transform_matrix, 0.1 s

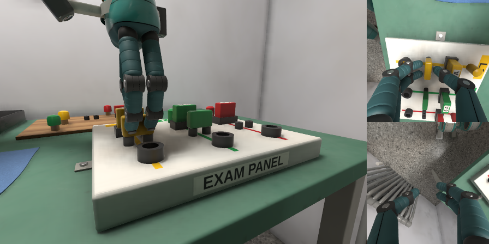R 429 -305 161, -1 2 -100, 1 100 2, 34, tips 0 -26 145, 12 25 146, -12 25 147. L 374 134 66, -2 -2 -100, 73 68 -3, 22, tips 0 20 145, 12 -19 147, -12 -19 147. Base. Head 14 12. Camera 179 23 104, 95 24 -20, 25 -97 0
right matrix: -1.000 0.012 -0.005 0.429 0.012 1.000 0.019 -0.305 0.006 0.019 -1.000 0.161; gripper: 0.034; thumb: 0.000 -0.026 0.145; index: 0.012 0.025 0.146; middle: -0.012 0.025 0.147
left matrix: -0.678 0.735 -0.022 0.374 0.735 0.678 -0.019 0.134 0.001 -0.029 -1.000 0.066; gripper: 0.022; thumb: 0.000 0.020 0.145; index: 0.012 -0.019 0.147; middle: -0.012 -0.019 0.147
base: 0.000 0.000 0.000
head: 0.249 0.202

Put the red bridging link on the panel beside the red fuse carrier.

right middle: -0.012 0.025 0.146
left matrix: -0.678 0.735 -0.022 0.374 0.735 0.678 -0.019 0.134 0.001 -0.029 -1.000 0.068; gripper: 0.021; thumb: 0.000 0.019 0.145; index: 0.012 -0.018 0.147
head: 0.247 0.202
